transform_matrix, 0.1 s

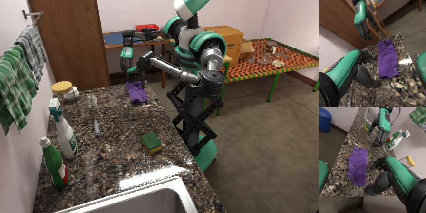R 404 -95 274, 6 6 -100, 32 94 7, 76, tips 15 1 125, 21 92 125, 4 92 125, -13 92 122, -28 94 107. L 402 113 272, 5 -5 -100, -34 94 -7, 76, tips 15 -2 124, 21 -92 125, 4 -92 125, -13 -93 122, -27 -91 109. Base. Camera 606 1126 826, -26 -78 -57, -95 32 -1
right matrix: -0.944 0.324 0.060 0.404 0.327 0.943 0.058 -0.095 -0.038 0.075 -0.996 0.274; gripper: 0.076; thumb: 0.015 0.001 0.125; index: 0.021 0.092 0.125; middle: 0.004 0.092 0.125; ring: -0.013 0.092 0.122; little: -0.028 0.094 0.107
left matrix: -0.939 -0.339 0.054 0.402 -0.341 0.939 -0.050 0.113 -0.034 -0.065 -0.997 0.272; gripper: 0.076; thumb: 0.015 -0.002 0.124; index: 0.021 -0.092 0.125; middle: 0.004 -0.092 0.125; ring: -0.013 -0.093 0.122; little: -0.027 -0.091 0.109
base: 0.000 0.000 0.000

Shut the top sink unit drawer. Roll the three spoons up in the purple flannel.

right matrix: -0.894 0.448 0.012 0.407 0.447 0.890 0.089 -0.092 0.029 0.085 -0.996 0.269; ring: -0.013 0.093 0.122; little: -0.027 0.092 0.109
left matrix: -0.887 -0.462 0.006 0.404 -0.461 0.884 -0.080 0.108 0.031 -0.074 -0.997 0.268; little: -0.027 -0.094 0.107
